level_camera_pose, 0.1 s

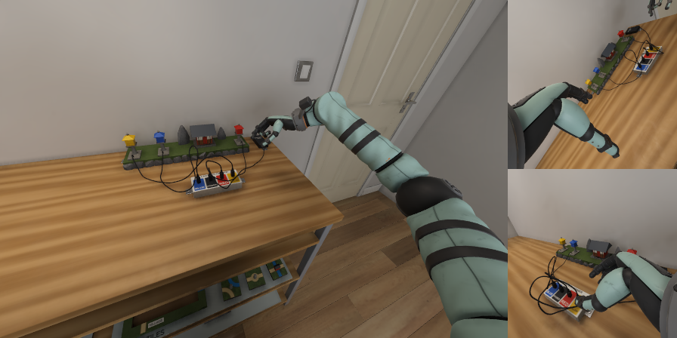R 29 231 461, -65 64 -41, -54 0 84, 25, tips 13 13 104, 13 66 106, 5 37 62. L -348 95 161, 0 100 0, 10 0 -100, 81, tips 13 10 103, 18 -89 104, 3 -90 105. Base. Camera 407, 4 60 80, 100 -6 0
R507558365435564459446500584025t500500500i500500500m500500500 L413524290500600500510500400081t500500500i500500500m500500500 B500500500

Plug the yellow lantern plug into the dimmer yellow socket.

R514553360435564458446500584025
